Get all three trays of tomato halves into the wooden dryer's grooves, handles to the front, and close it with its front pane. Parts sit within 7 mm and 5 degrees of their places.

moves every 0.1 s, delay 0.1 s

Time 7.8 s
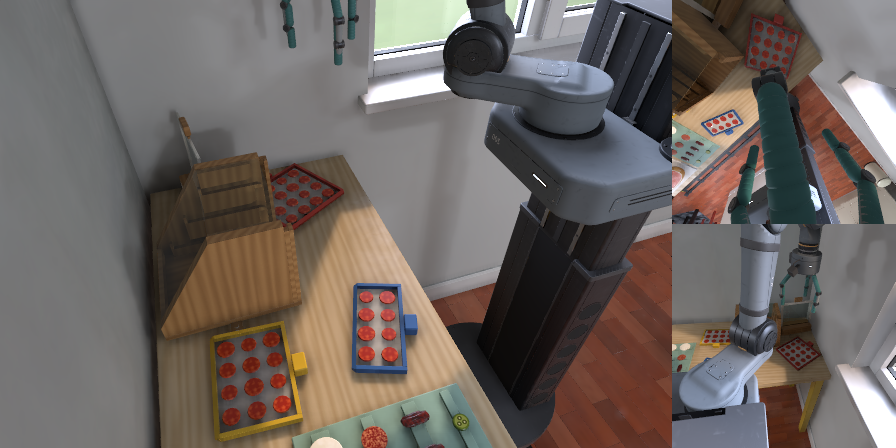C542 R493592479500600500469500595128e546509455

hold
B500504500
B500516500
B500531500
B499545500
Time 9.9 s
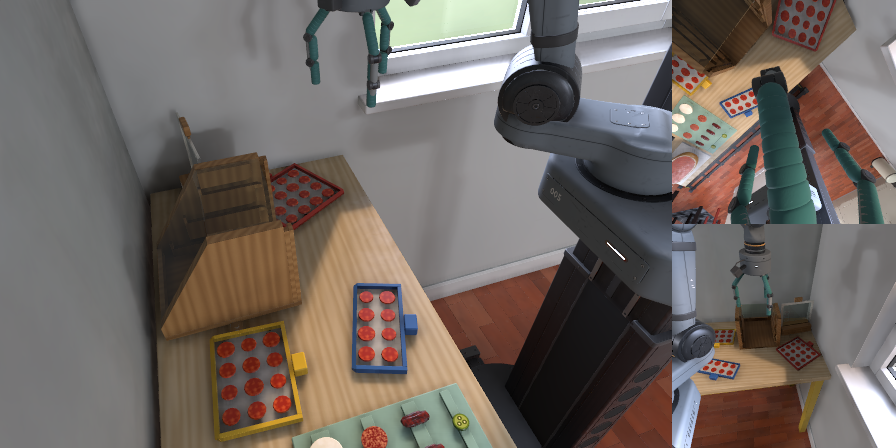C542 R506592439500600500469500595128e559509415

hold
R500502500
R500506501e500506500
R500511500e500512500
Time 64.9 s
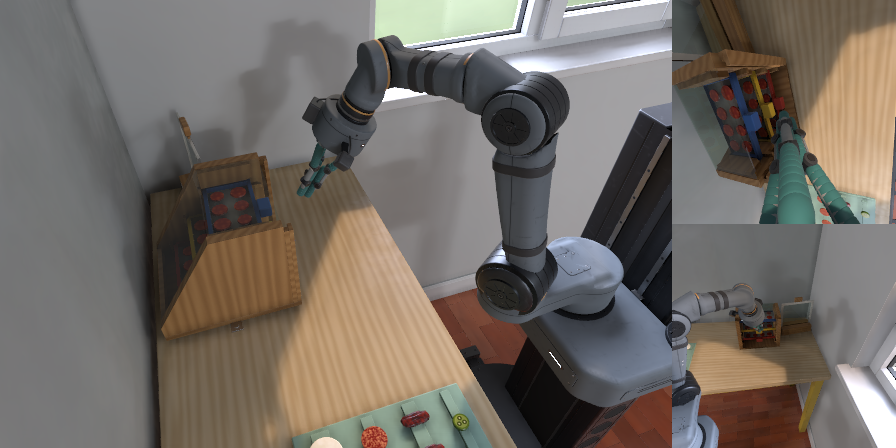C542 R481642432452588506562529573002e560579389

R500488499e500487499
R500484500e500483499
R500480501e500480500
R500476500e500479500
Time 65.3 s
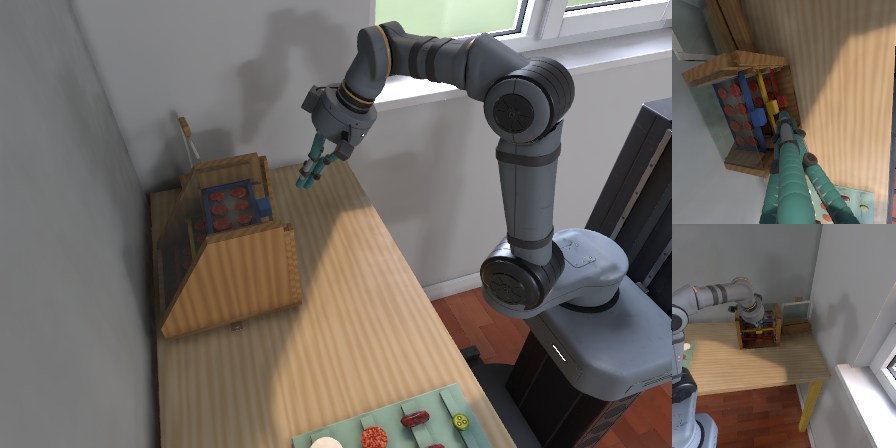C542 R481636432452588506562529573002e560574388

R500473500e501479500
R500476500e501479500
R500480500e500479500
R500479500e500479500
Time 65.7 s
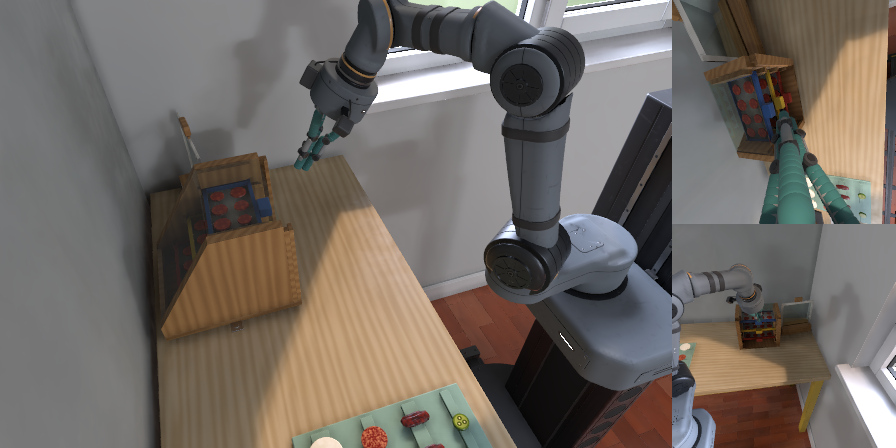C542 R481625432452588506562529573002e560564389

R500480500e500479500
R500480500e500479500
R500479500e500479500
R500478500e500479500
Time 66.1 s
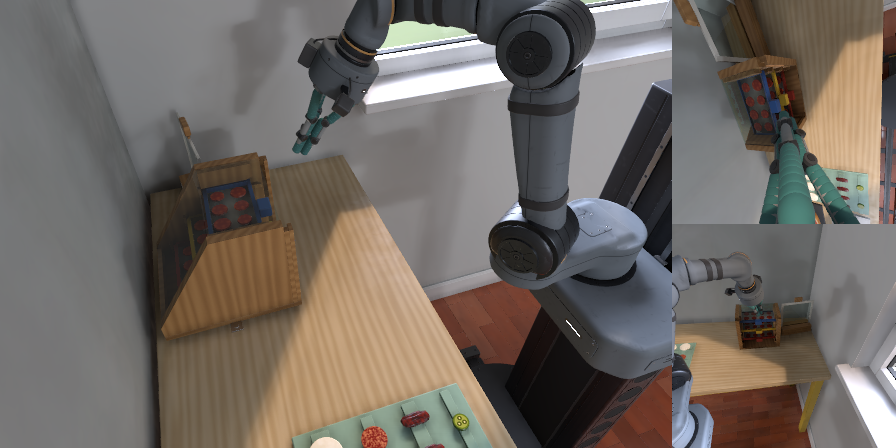C542 R481616432452588506562529573002e560555389

R500480500e500479500
R500480500e500479500
R500480500e500479500
R500479500e500479500
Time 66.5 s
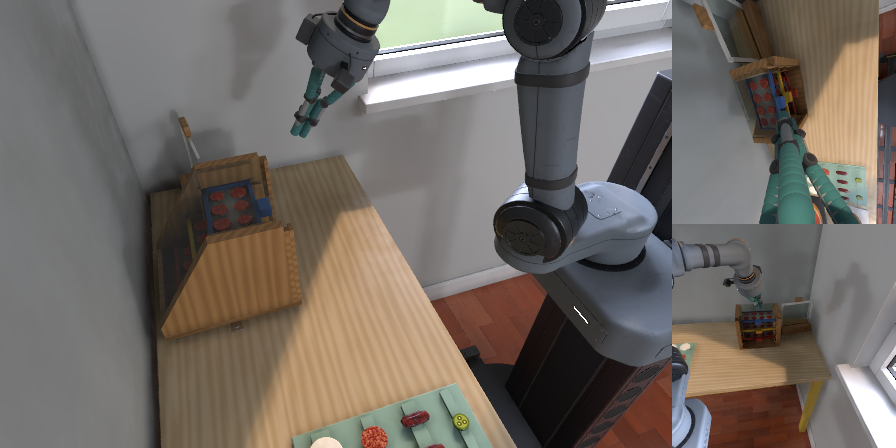C542 R481606432452588506562529573002e560546389

R500478500e500479500
R500479500e500479500
R500480500e500479500
R500480500e500479500
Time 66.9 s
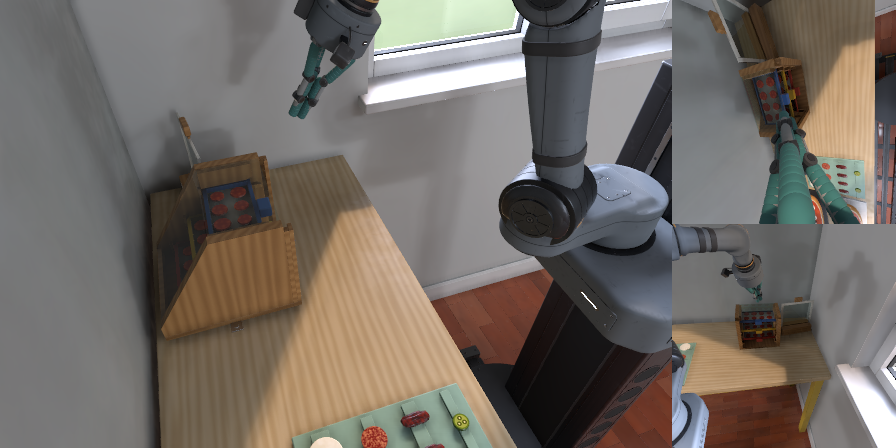C542 R481597432452588506562529573002e560536389

R500480500e500479500
R500479500e500479500
R500478500e500479500
R500479500e500479500
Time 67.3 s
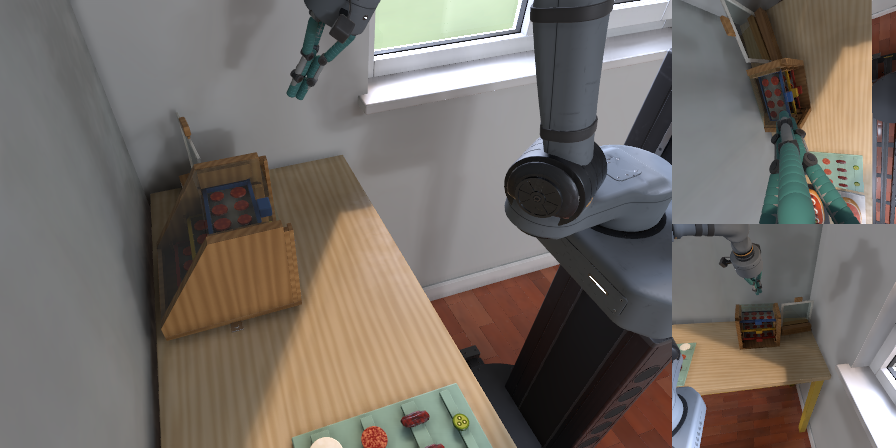C542 R481588432452588506562529573002e560527389

R500479500e500479500
R500480500e500479500
R500480500e500479500
R500482500e500479499
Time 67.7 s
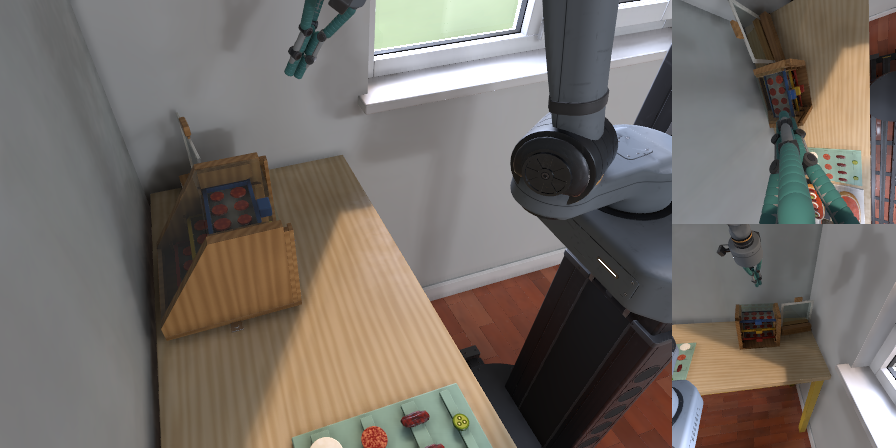C542 R481579432452588506562529573002e560518389

R500485500e500479499
R500489500e500485500
R500493500e500493500
hold
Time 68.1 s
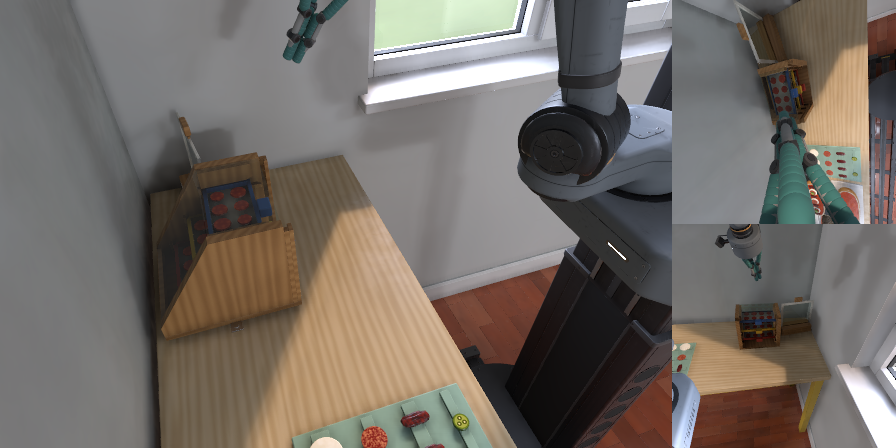C542 R481573432453588506562529573002e560509389

hold
hold
B500495500
B500483500
B501467500
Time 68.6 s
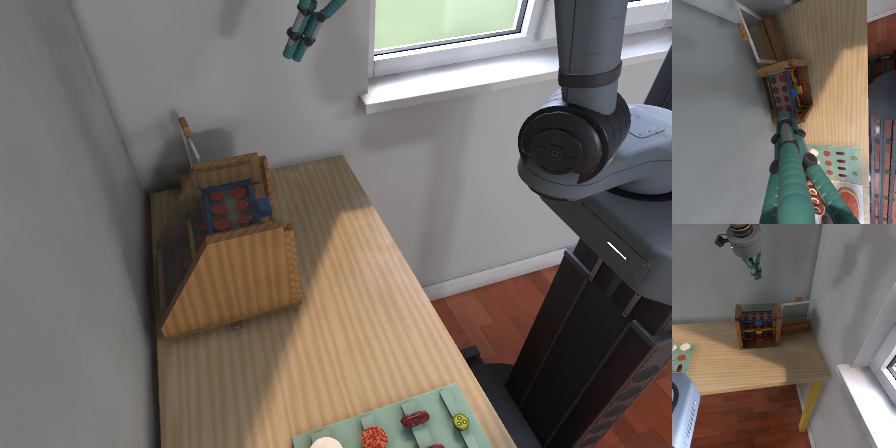C542 R481572432452588506562529573002e560509389

B501454500
R497502506 B500446500
B500443500
B501445500
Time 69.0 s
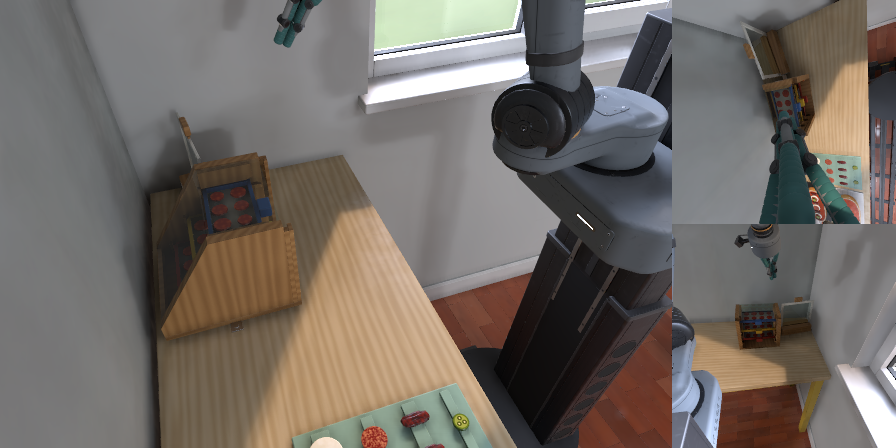C542 R475573450453588506562529573002e554509406

B501452500
B500463500
B500477500
B500491500
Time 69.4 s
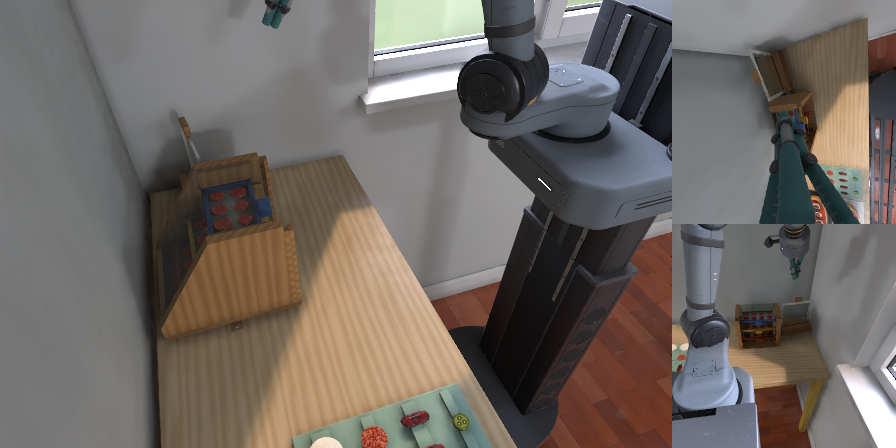C542 R467573471453588505562529573002e547509427

hold
hold
hold
hold
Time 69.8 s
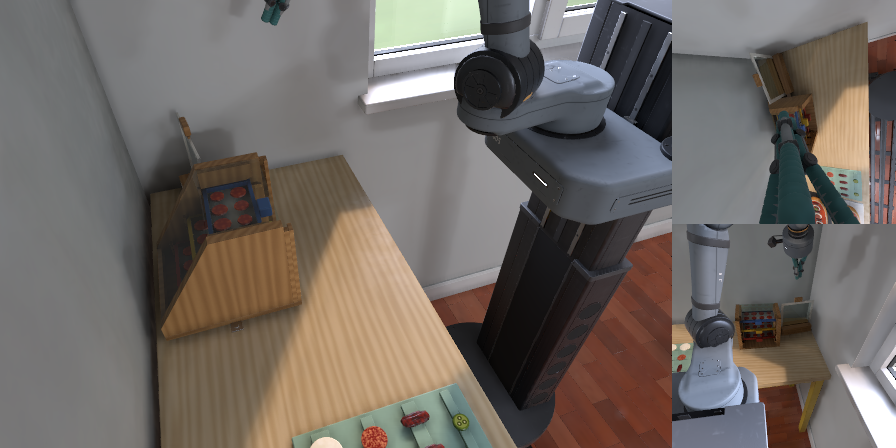C542 R467572472452588506562529573002e547509429

hold
hold
hold
R498501500501499500540
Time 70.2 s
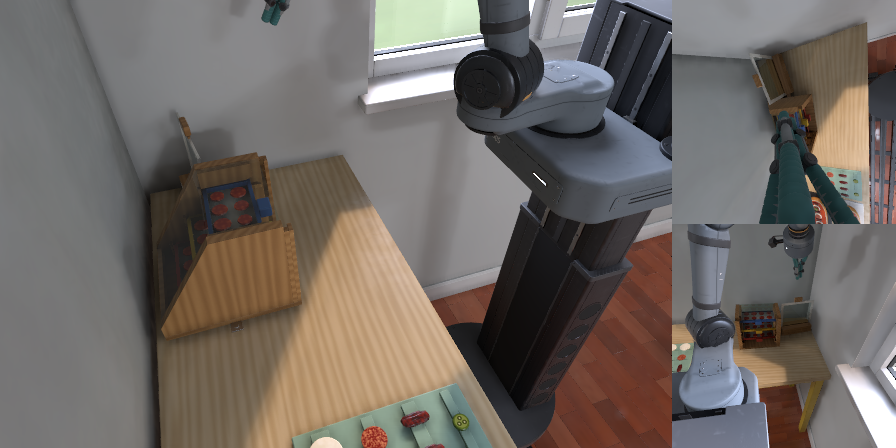C542 R467573473452588506562529573002e547509429

R496504501501497500540
R493507501502494501540
R489509501503491501540
R485512501505488502540
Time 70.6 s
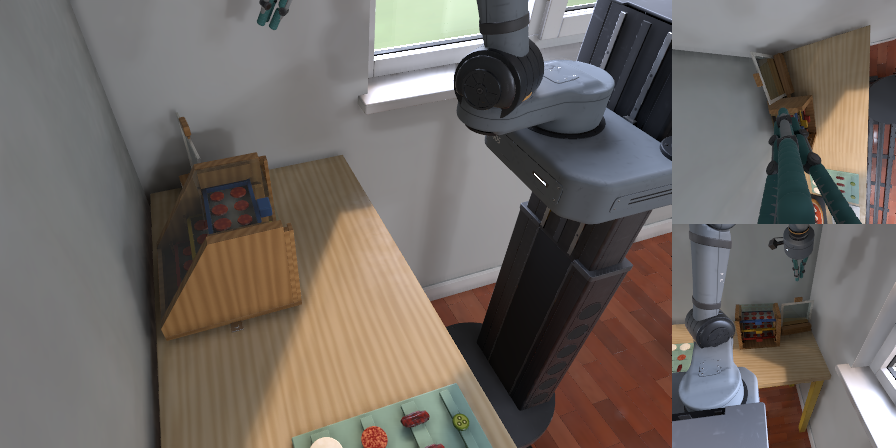C542 R466574473452587505559528576016e546509430

R483515501506485502540
R481517501506484502540
R480517501506484502500
R481517501507484502500
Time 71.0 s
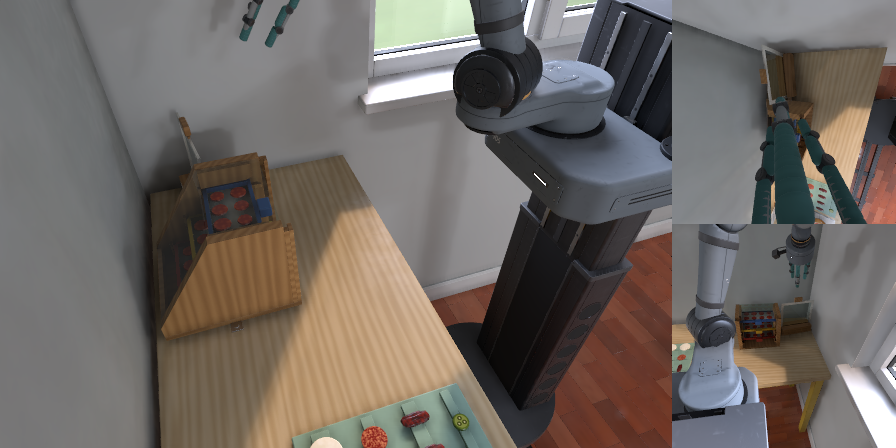C542 R458580473449586502540522589051e541511434

R481517501507484502500
R481517501506484502500
R480516501506483503500
R480516502506484503500
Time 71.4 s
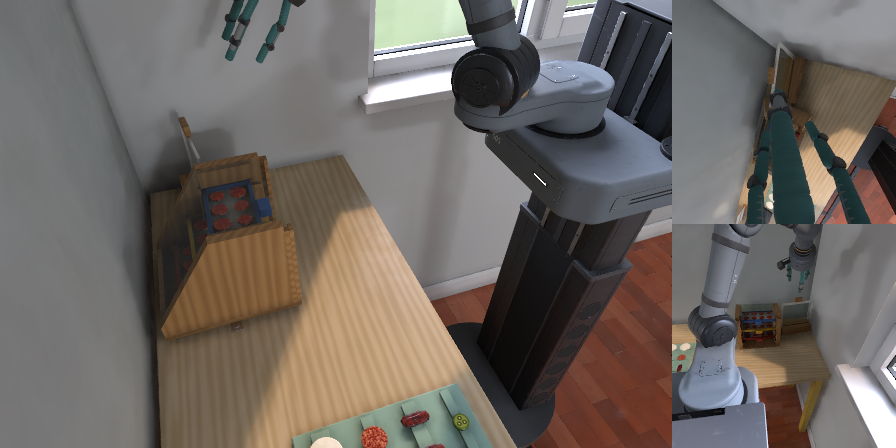C542 R450588474447585497516514598073e534514439

R481516502507484503500
R481517501507484502500
R481517501506484502500
R481517501506484502500
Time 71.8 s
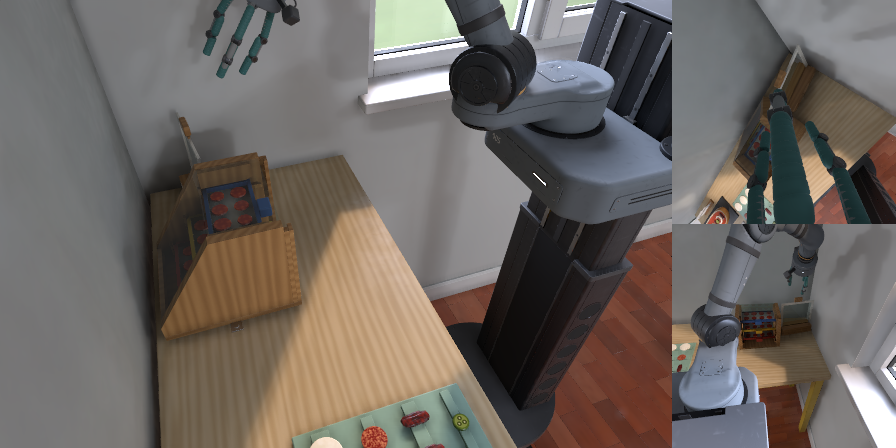C542 R441596474446584492491504600073e526519445

R481517502506484503500
R481516501507484503500
R481516501507484503500
R481517501506484502500
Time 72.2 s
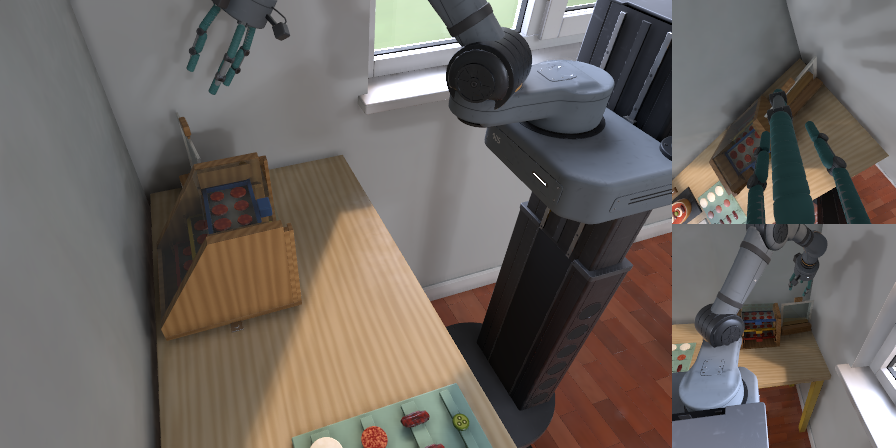C542 R433603475446583486467494594073e518525451

R481517502506484502500
R481517502506484502500
R481517501506484503500
R481517501506484503500
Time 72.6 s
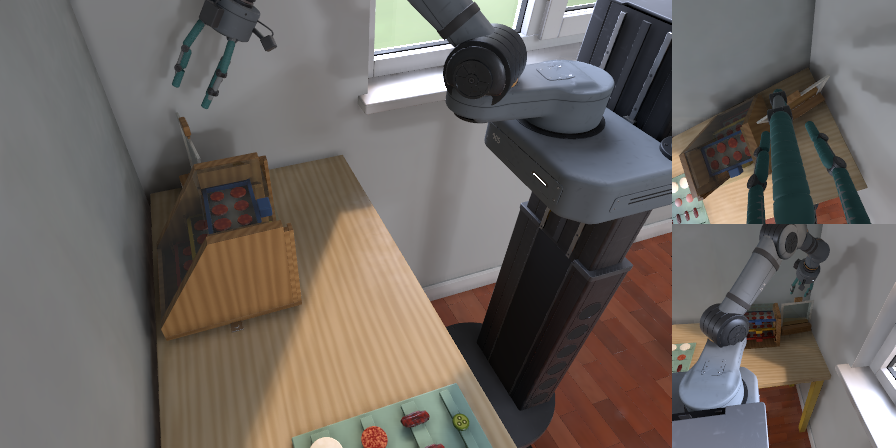C542 R424611476448584481444484582073e510533458

R482516501506485502500
R485513502505488502500
R488510501504490502500
R492507501503493502500
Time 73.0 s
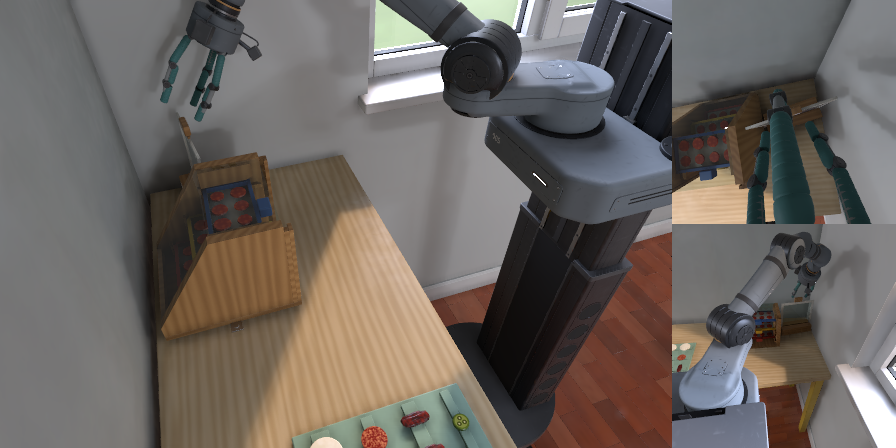C542 R416618476451584477428476565073e502542463

R495504500502496501500
hold
hold
R500500500
